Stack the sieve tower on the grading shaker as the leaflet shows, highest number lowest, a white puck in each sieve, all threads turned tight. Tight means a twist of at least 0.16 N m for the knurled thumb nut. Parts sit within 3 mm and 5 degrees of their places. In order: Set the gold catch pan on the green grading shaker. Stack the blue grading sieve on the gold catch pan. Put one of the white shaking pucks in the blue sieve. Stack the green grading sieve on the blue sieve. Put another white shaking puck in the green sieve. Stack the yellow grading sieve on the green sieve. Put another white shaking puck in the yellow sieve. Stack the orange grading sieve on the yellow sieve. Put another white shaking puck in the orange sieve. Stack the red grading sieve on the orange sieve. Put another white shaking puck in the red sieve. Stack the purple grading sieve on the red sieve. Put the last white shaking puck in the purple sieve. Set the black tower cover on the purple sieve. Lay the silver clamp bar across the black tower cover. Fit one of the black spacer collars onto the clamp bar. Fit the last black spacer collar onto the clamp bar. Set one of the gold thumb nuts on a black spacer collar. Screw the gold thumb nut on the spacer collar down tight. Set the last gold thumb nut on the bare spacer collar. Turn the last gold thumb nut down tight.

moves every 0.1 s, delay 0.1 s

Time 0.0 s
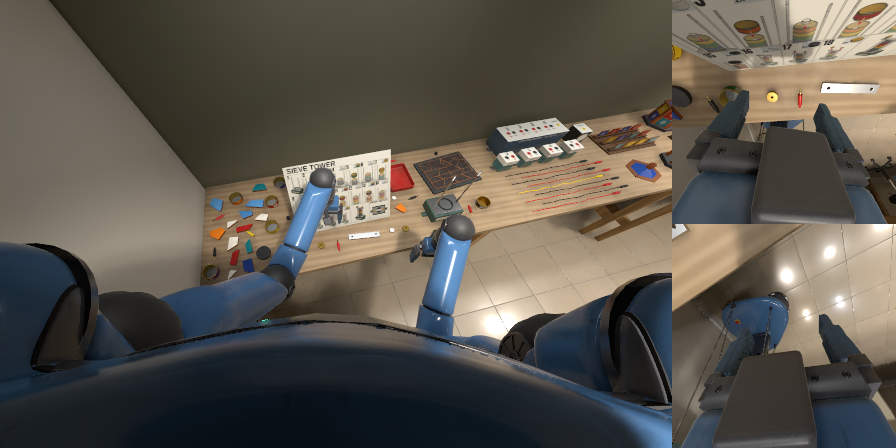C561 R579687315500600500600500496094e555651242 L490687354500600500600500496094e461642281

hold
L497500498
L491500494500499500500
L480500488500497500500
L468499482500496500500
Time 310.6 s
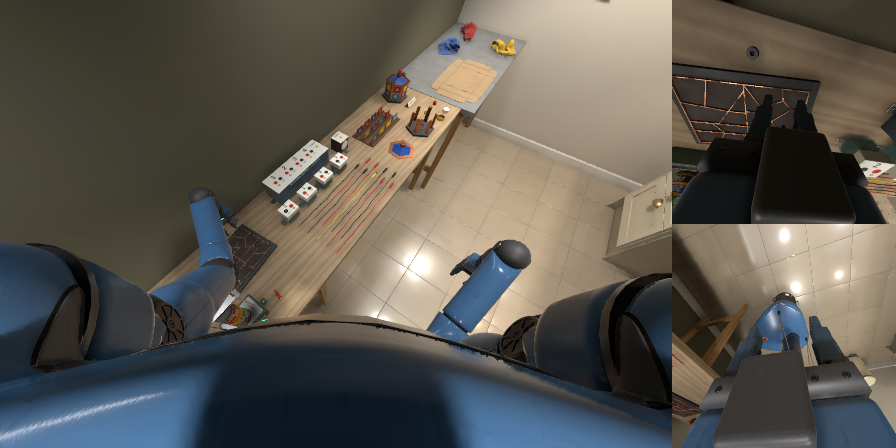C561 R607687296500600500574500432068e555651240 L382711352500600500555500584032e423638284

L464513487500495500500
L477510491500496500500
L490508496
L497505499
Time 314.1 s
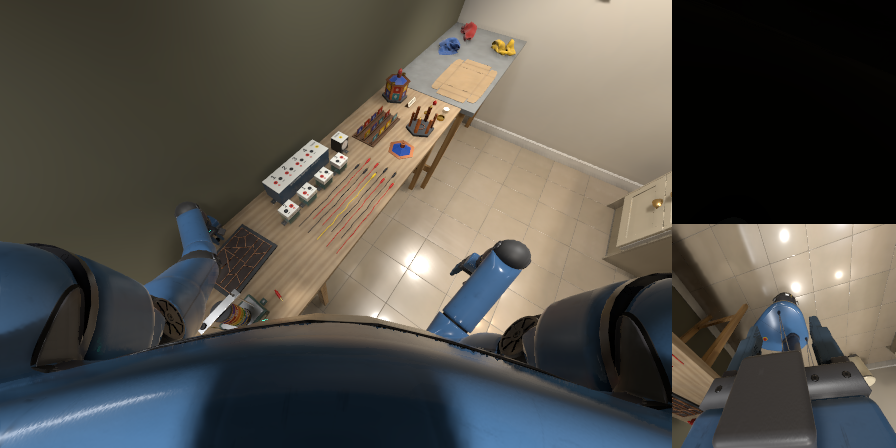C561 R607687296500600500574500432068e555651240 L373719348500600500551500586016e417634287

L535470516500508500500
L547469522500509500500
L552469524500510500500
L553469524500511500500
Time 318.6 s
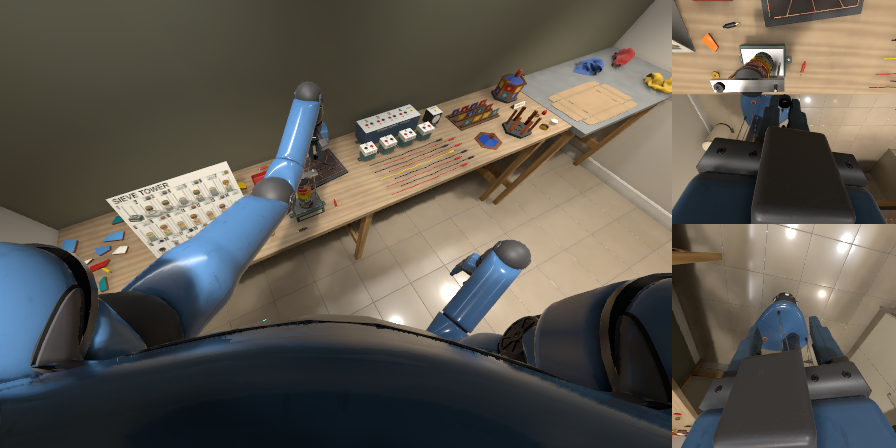C561 R607686297500600500574500432068e555651241 L480650399500600500597500526016e464605323

hold
hold
hold
hold
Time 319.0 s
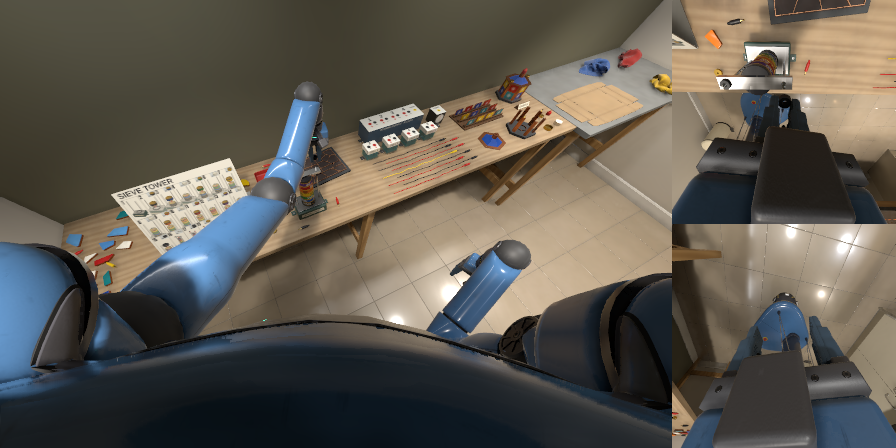C561 R607687296500600500574500432068e555651240 L480651399500600500597500526016e463605321

hold
L500501494500501500500 B500500500
L501505493500502500500
L501511495500502500500
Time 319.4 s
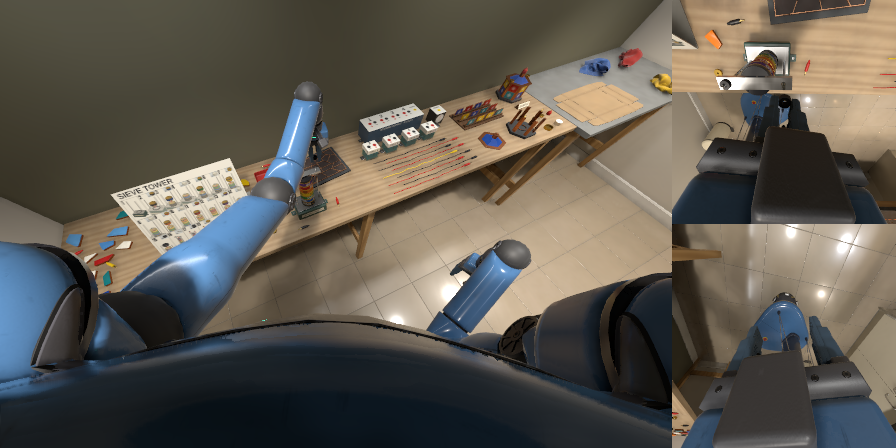C561 R607686297500600500574500432068e555651241 L480652398500600500597500525016e463607321

L500513498
L500511498
L500508498
L500505499
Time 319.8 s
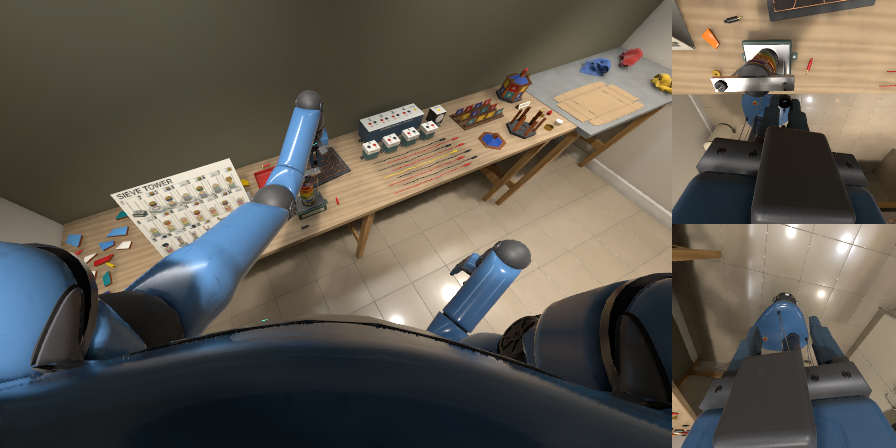C561 R607687296500600500574500432068e555650240 L480657396500600500597500524016e463609318

L500503499
L500502500
L500503500
hold
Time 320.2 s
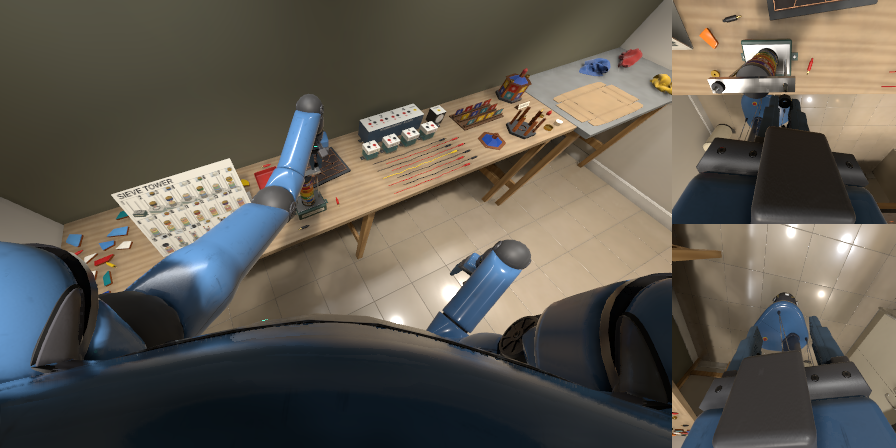C561 R607687296500600500574500432068e555651240 L480658396500600500597500524016e463609319

hold
hold
hold
hold
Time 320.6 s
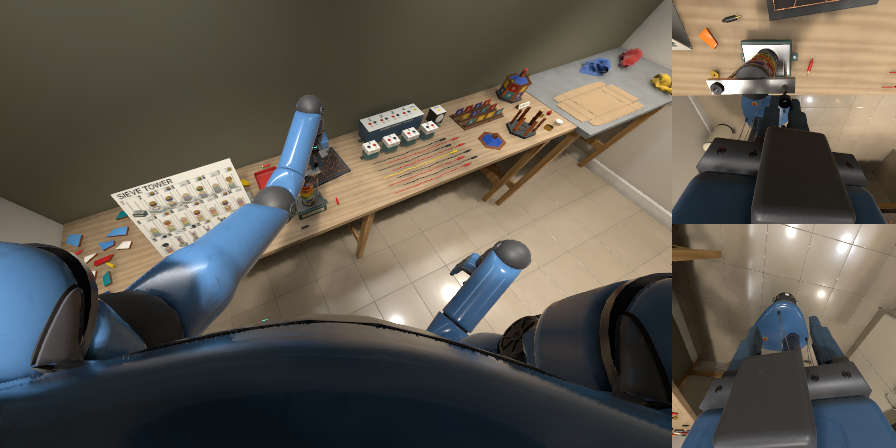C561 R607687296500600500574500432068e555651240 L480659396500600500597500524016e463609318

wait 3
L500500500
L500500501
L499500502
L498500503
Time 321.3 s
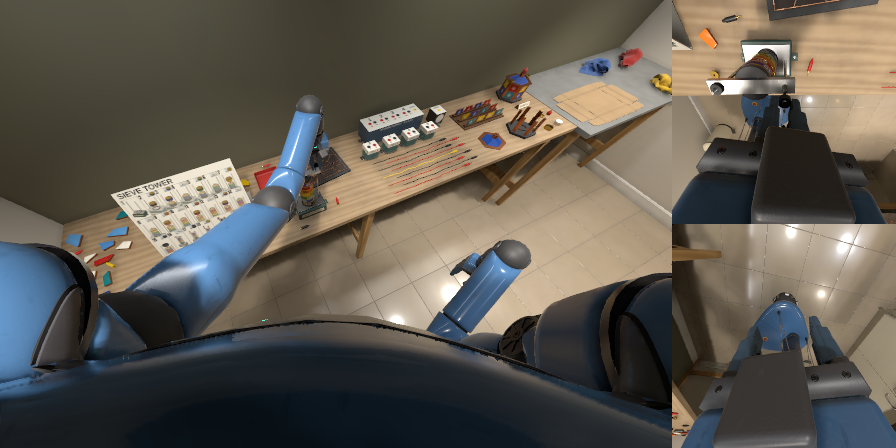C561 R607687296500600500574500432068e555651240 L480659396500600500597500524016e463609319

L498500503
L499501503
hold
L500502500
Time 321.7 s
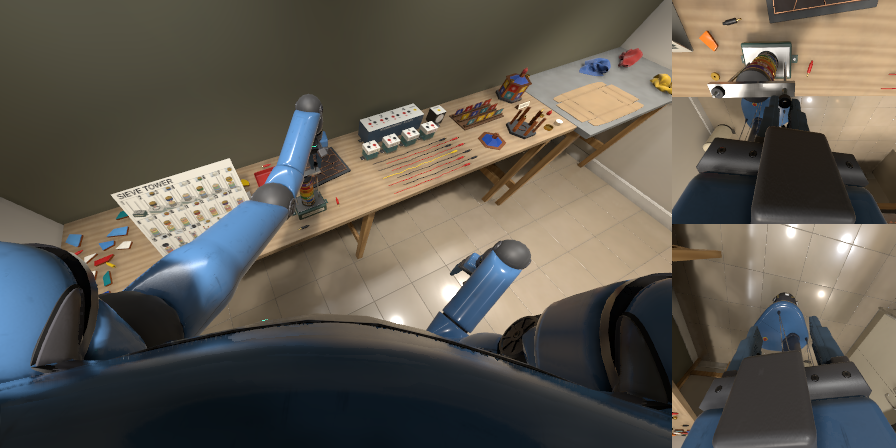C561 R607687296500600500574500432068e555651240 L480659398500600500597500524016e463607320

L500503500
L500505500
L500505500
L500504499
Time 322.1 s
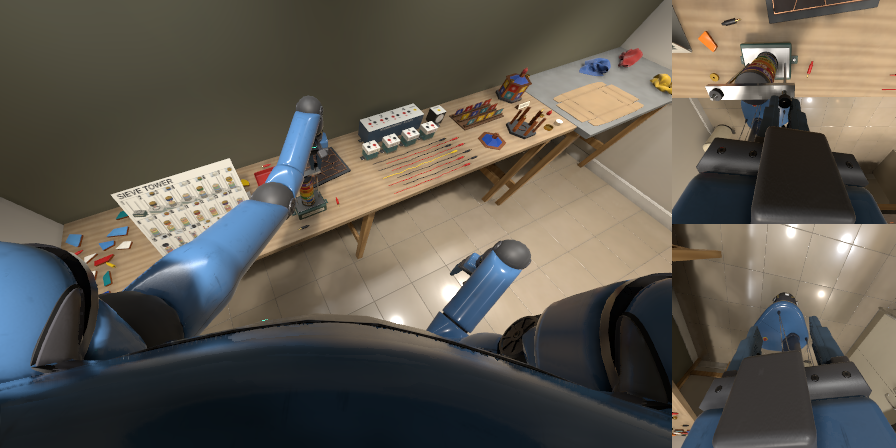C561 R607687296500600500574500432068e555651240 L480661398500600500597500524016e463607320

L500504499
L500505500
L500505500
L500504500
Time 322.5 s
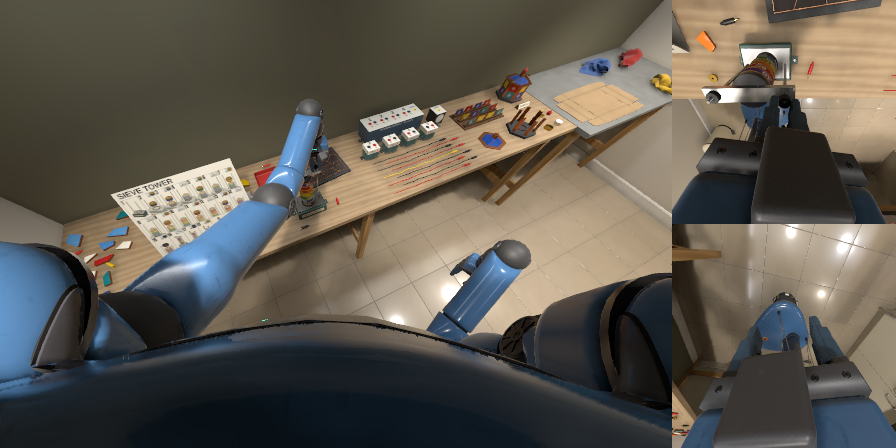C561 R607687296500600500574500432068e555651240 L480663398500600500597500524016e463608320

L500504500
L500505500
L500505500
L499503500
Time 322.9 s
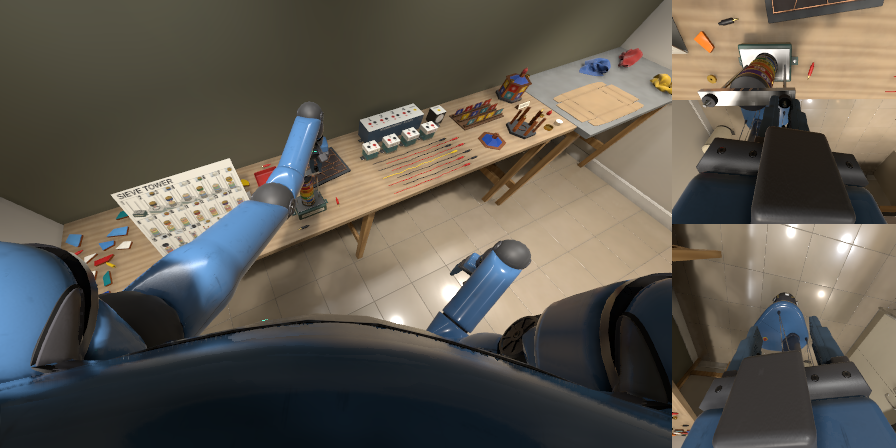C561 R607687296500600500574500432068e555651240 L480665398500600500597500524016e463607320

L499501499
L500500499
hold
hold
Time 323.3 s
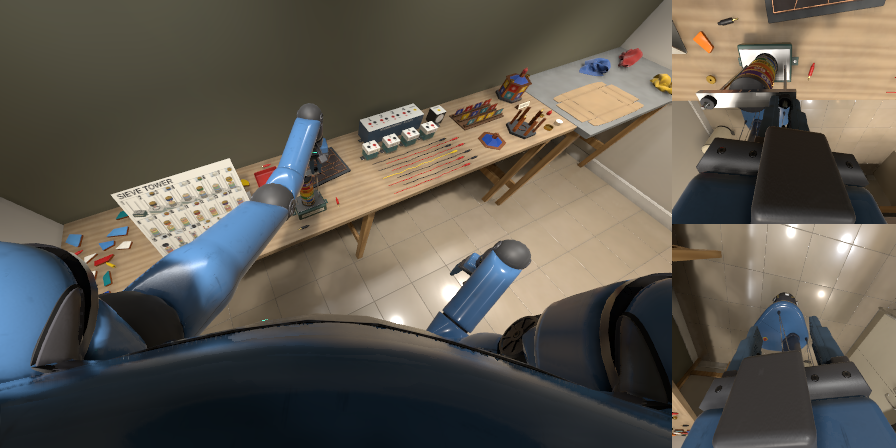C561 R607687296500600500574500432068e555651240 L480666398500600500597500524016e463608320

L500500500500500500510
hold
hold
hold
hold
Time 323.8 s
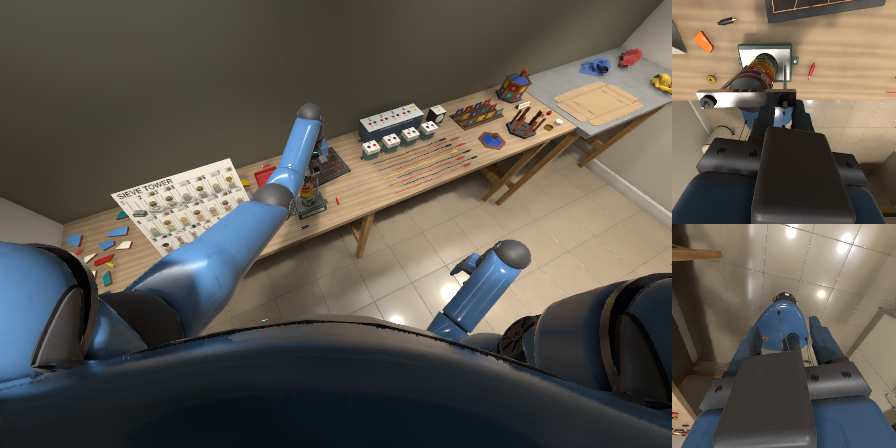C561 R607687296500600500574500432068e555651240 L480666398500600500597500524026e463608320

L500495500
L500488500
L498484500
L494484501500499499500
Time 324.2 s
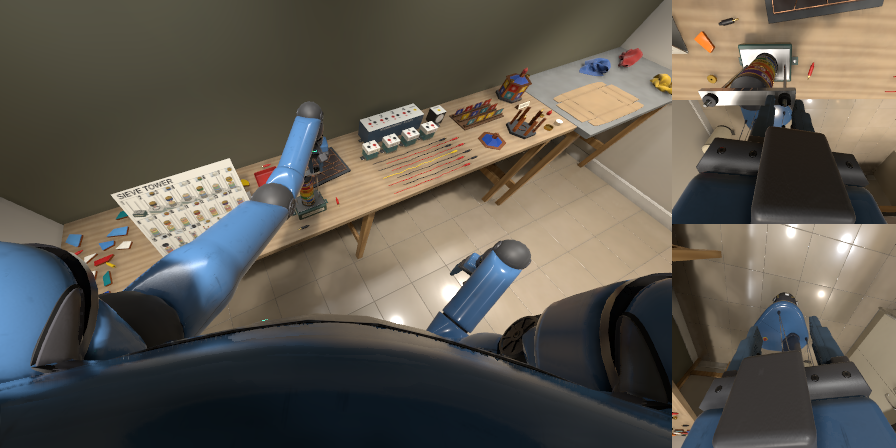C561 R607687296500600500574500432068e555651240 L480663398500600500597500524026e463608320

L482489503500495499500
L468494505500492500500
L454501503500489500500
L444506500500486500516
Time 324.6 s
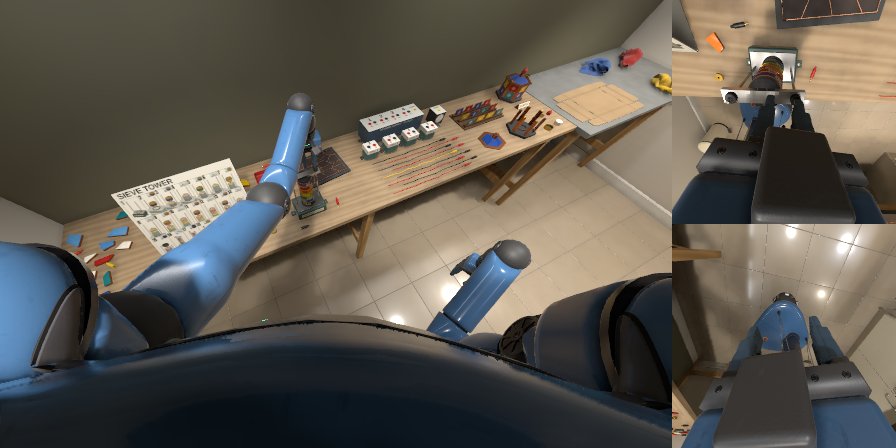C561 R607687296500600500574500432068e555651240 L472659399500600500595500530026e459608321

L441510492500485500500
L443513484500486500500
L446517477500487500500
L449518473500487501500
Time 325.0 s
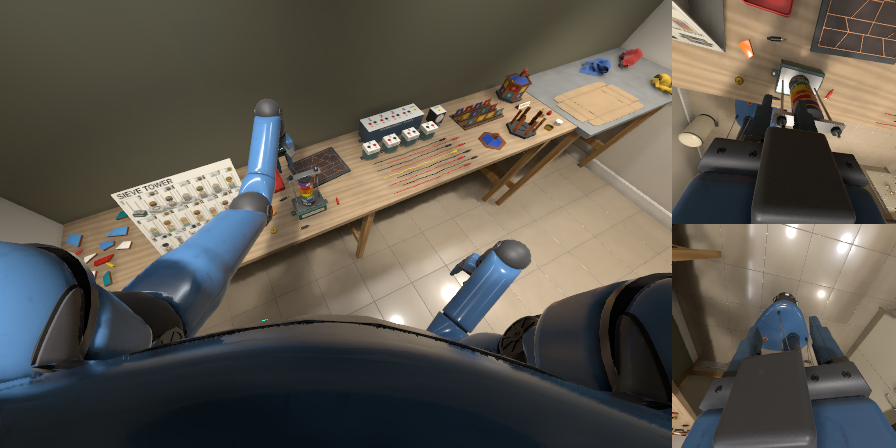C561 R607687296500600500574500432068e555650240 L444664395501600500585499552042e444618314

L450520470500487501500
L451521470500488500500
L451522470500488500500
L451522470499488500500
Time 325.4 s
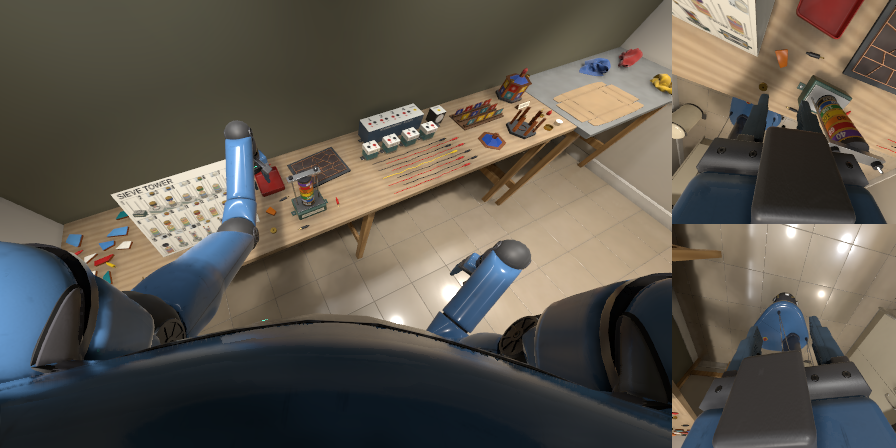C561 R607687296500600500574500432068e555651240 L424672383501600501575499566042e437626305

L452523469499489500500
L453523468500489501500
L453523467500489501500
L454522467500489500500
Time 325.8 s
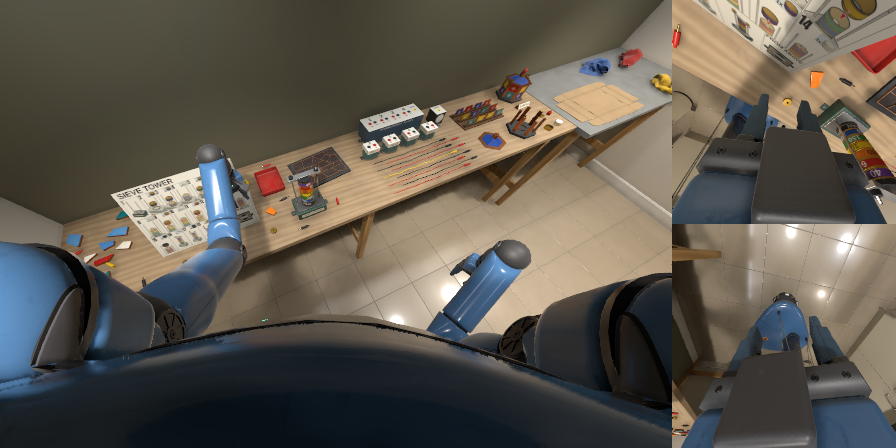C561 R607687296500600500574500432068e555651240 L401683367500600500561500580042e428635292

L454522467500489500500
L454522466500489501500
L454523466500489501500
L454523466500490500500
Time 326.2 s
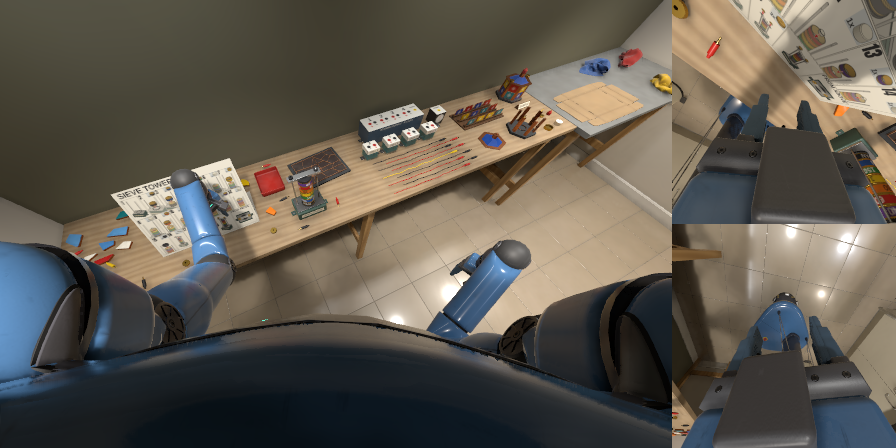C561 R607687296500600500574500432068e555651240 L380693353500600501546499589042e421638283

L455524466499490500500
L455524466499490500500
L455524466500490501500
L456525466500490501500
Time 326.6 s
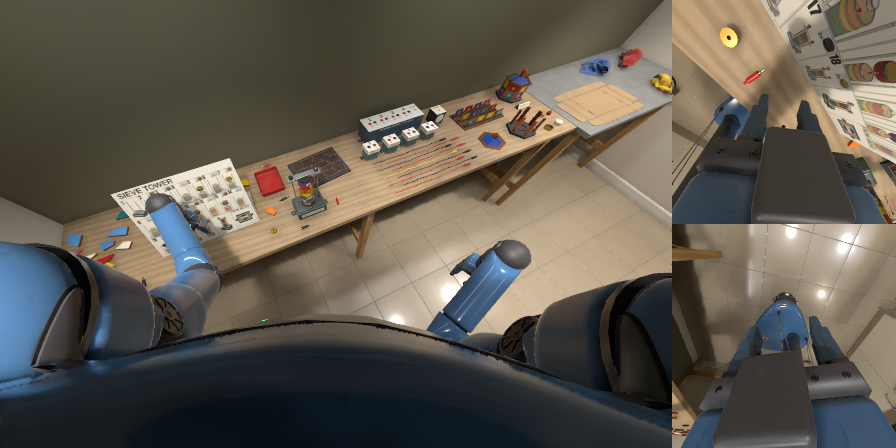C561 R607687296500600500574500432068e555651240 L362703339501600500534500594042e415637280

L461524470500491501500
L467523475500492500500
L478518484500495500500
L489511492500497501500
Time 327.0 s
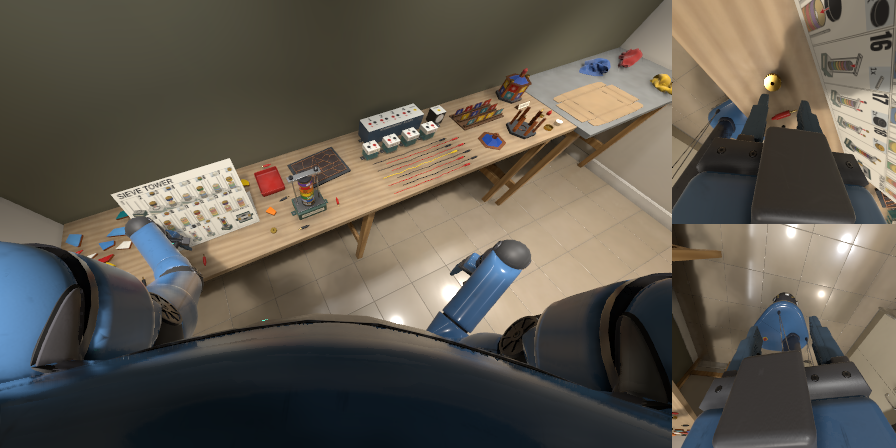C561 R607687296500600500574500432068e555651240 L344715325501600500519500598042e403632278

L496506497
L498503499
hold
hold
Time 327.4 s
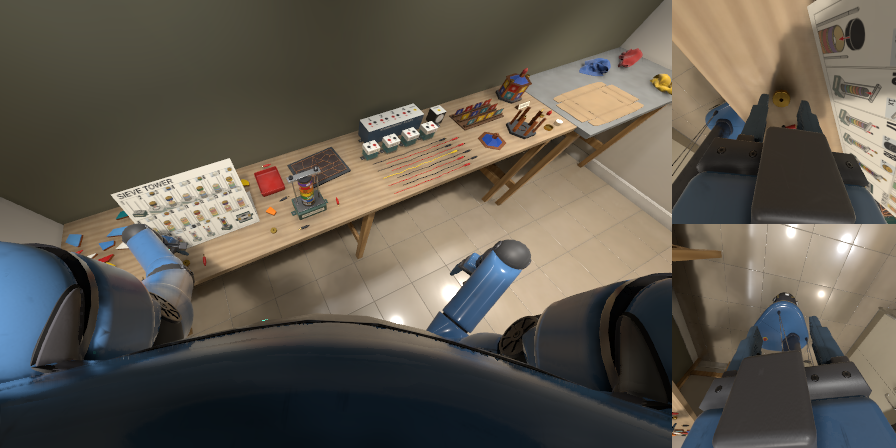C561 R607687296500600500574500432068e555651240 L342718324500600500518500598042e402631278

hold
L502505499
L503511498
L502514498
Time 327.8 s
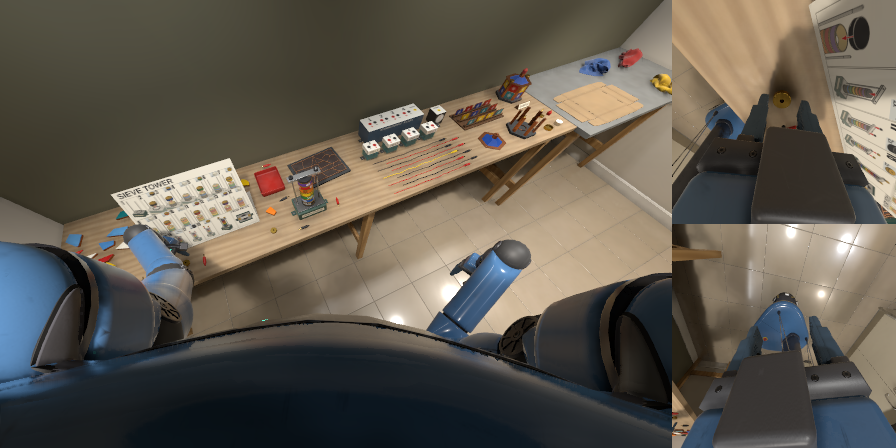C561 R607687296500600500574500432068e555651240 L343720323500600500518500598042e402631278

L501514498
L500511499
L500506500500500500460
L500502500500500500460
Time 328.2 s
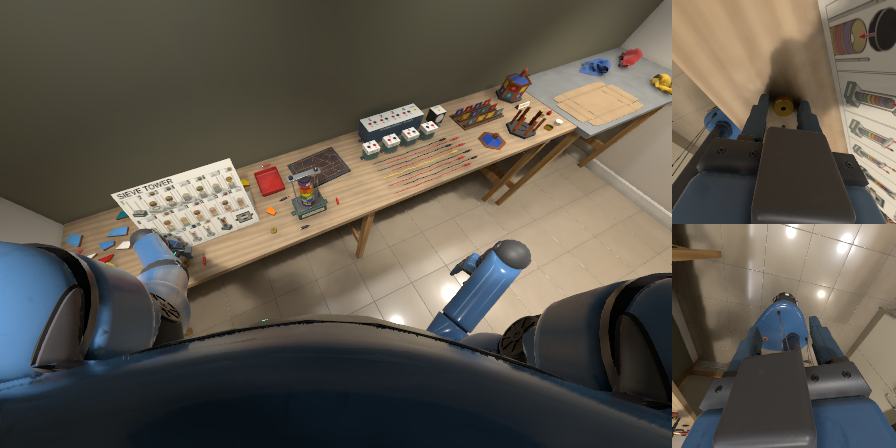C561 R607687296500600500574500432068e555651240 L343725323500600500518500598042e399628280

L500500500500500500460
hold
L500500500500500500471
hold
